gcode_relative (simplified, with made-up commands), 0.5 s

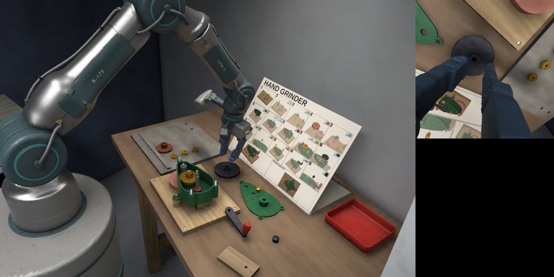R 594 -113 81, 0 17 -99, 2 99 17, 27. Base. Camera -213 -674 759, 66 52 -54, 62 -78 1

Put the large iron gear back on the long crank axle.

G91 G1 X-0.5 Y1.2 Z-14.9
